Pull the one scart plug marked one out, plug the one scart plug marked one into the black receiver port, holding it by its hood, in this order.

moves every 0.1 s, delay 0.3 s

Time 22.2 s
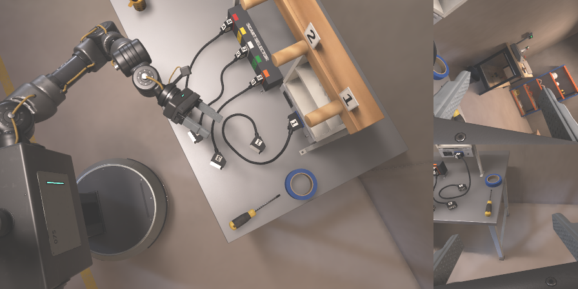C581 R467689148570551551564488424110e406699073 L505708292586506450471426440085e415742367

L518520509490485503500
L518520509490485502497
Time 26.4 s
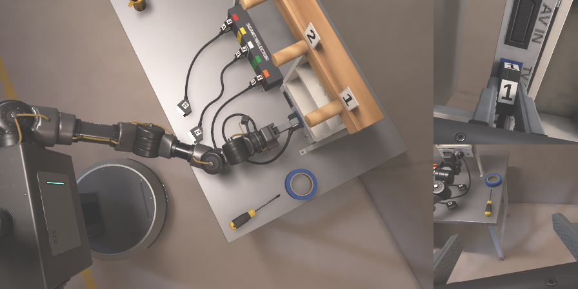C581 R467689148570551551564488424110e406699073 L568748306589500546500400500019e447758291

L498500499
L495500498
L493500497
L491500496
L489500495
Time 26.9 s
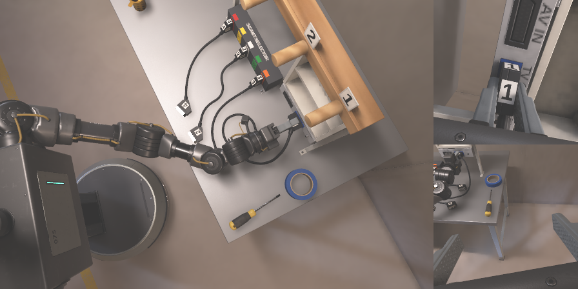C581 R467689148570551551564488424110e406699073 L568748306589500546500400500019e447758291

L486500494500500501500
L484500493
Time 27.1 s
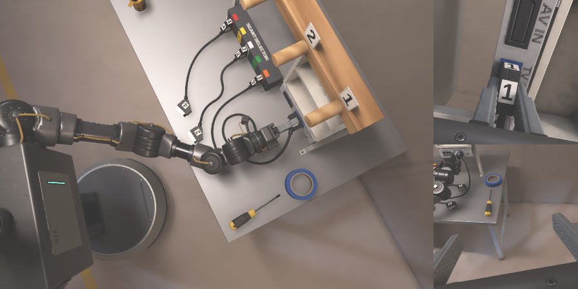C581 R468689148569551550564488424110e406699073 L568748306589500546500400500019e446759291

L481500494
L483499503
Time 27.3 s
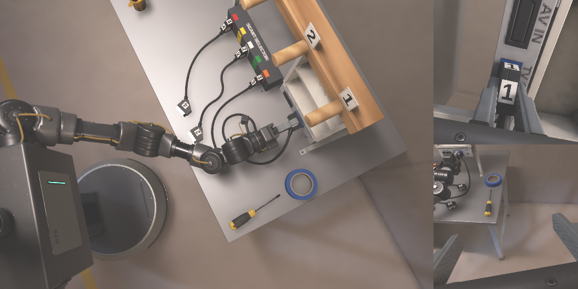C581 R468689148569551550564488424110e406699073 L568748306589500545500400500019e446760291

L486500514
L486501523
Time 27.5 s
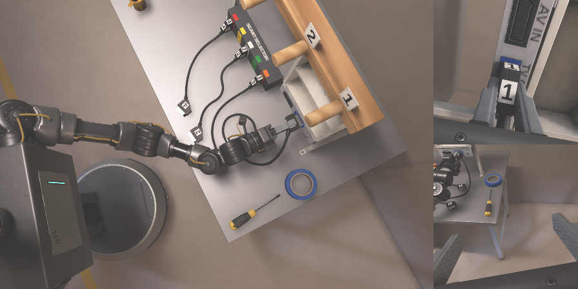C581 R467689148569551551564488424110e406699073 L565748305589500545500400500019e444762291

L486500529
L487499528
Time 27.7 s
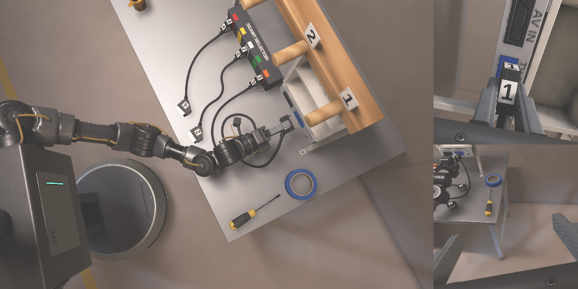C581 R466689148570551551564488424110e406699073 L561748304589501546500400500019e442765293

L490499526
L499501518
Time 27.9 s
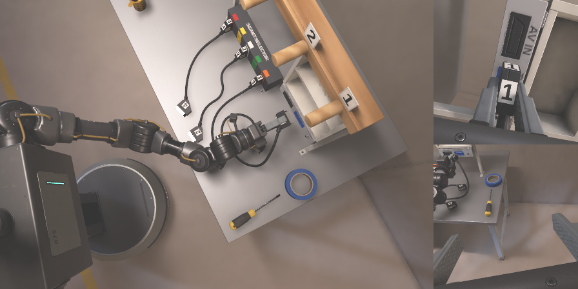C581 R467689148569551551564488424110e406699073 L557748311589501546501400500019e438770300

L506500511
L506499504
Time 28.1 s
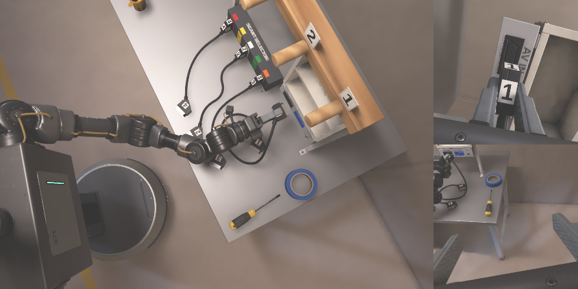C581 R467689148570551551564488424110e406699073 L554748317589501546500400500019e436772304

L502500501
hold
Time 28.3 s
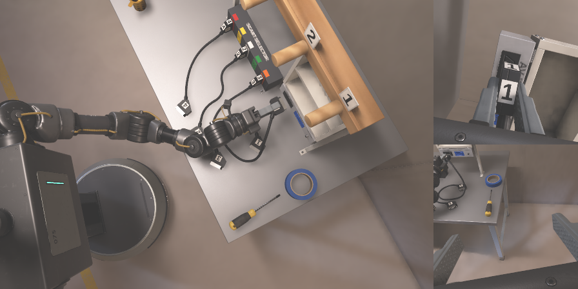C581 R467689148570551551564488424110e406699073 L554748320589501546501400500019e436772305

hold
L502500501
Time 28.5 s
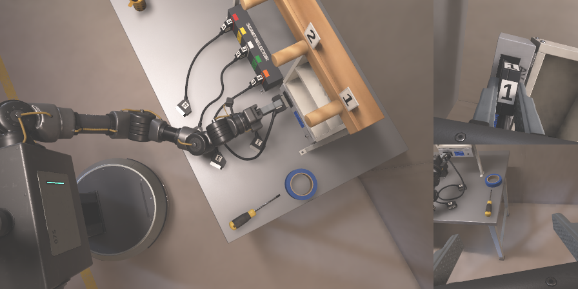C581 R467689148570551551564488424110e406699073 L556748321589501546500400500019e437771305

L505500503500499499500
L506499503
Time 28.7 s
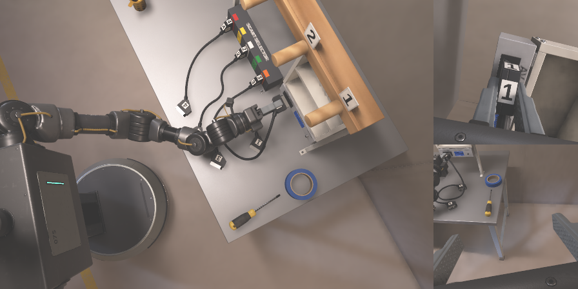C581 R467689148570551551564488424110e406699073 L556748321589500546500400500019e437771305

L505500503
L505500503
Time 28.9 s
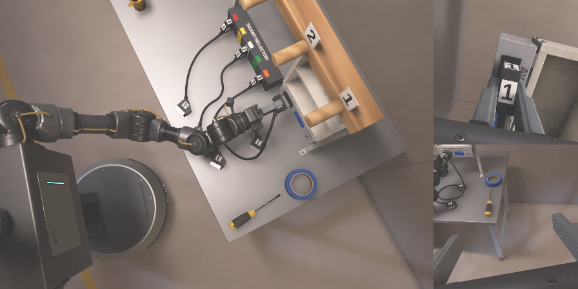C581 R467689148570551551564488424110e406699073 L557748321589500546500400500019e437770305

L506500504
L506500503
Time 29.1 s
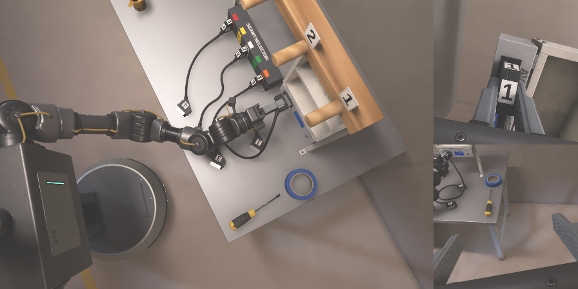C581 R467689148570551551564488424110e406699073 L557748322589500546499400500019e438769305

hold
hold
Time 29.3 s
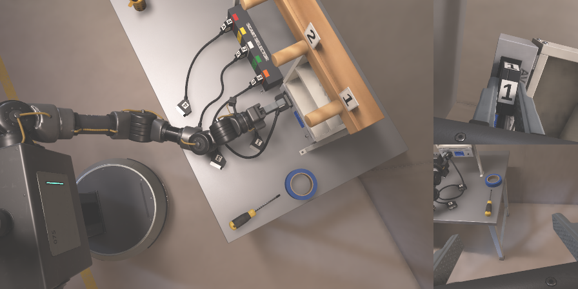C581 R466689148570551551564488424110e406699073 L558748322589500546500400500019e438769305

L505500504
L508500505
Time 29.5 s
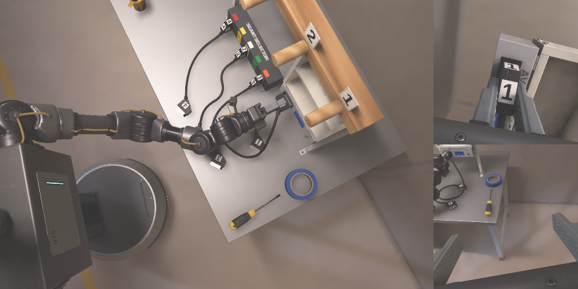C581 R466688148570551551564488424110e406699073 L558748322588500547500400500019e439768305

L510500506
L512500507
L513500507
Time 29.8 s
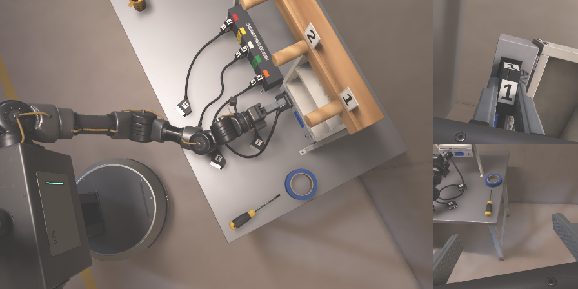C581 R466688148570551551564488424110e406699073 L558748322589500546500400500019e439768305

L513500507
L511500506500501500500
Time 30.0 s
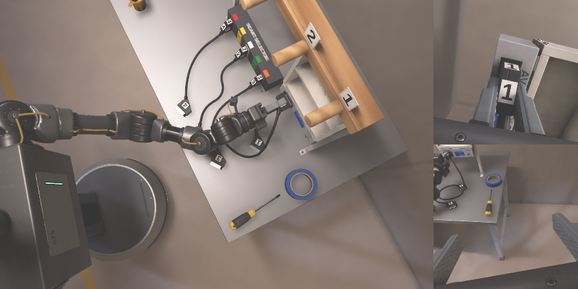C581 R466688148570551551564487424110e406699073 L559748322588500547500400500019e439768305

L510500506
L506500504
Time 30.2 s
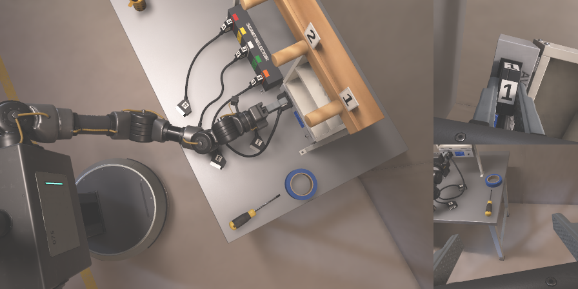C581 R466688148570551551564487424110e406699073 L560748323588500547500400500019e440767304

L502500502
L499500500
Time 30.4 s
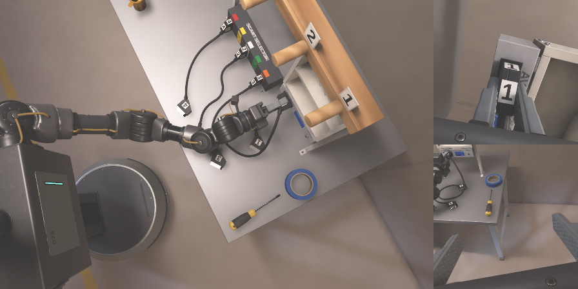C581 R466688148570551551564487424110e406699073 L560748323589500546500400501019e440767305

L497500499
hold
